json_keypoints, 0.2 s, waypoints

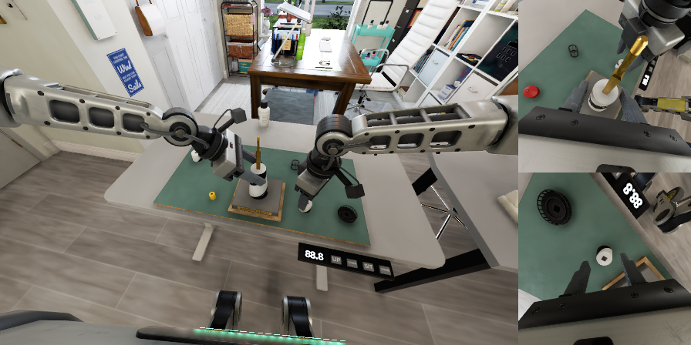R 384 -113 66, 0 0 -100, -77 64 0, 55. L 413 28 134, 14 -70 -71, -98 -19 0, 58. Base. Head 4 49. Camera 118 5 469, 65 4 -75, 7 -100 0
{"right": {"points": [384.6, -113.0, 185.6, 412.9, -137.0, 65.6, 355.6, -89.5, 65.6]}, "left": {"points": [397.0, 111.3, 218.7, 375.1, 20.4, 134.1, 451.5, 35.4, 134.0]}, "base": [0.0, 0.0, 0.000], "head": [0.068, 0.855]}

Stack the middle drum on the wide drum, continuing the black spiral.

{"right": {"points": [384.6, -113.0, 185.8, 412.9, -137.1, 65.7, 355.6, -89.5, 65.8]}, "left": {"points": [397.0, 110.3, 219.9, 375.1, 19.4, 135.2, 451.5, 34.4, 135.1]}, "base": [-0.1, 0.0, 0.000], "head": [0.069, 0.853]}
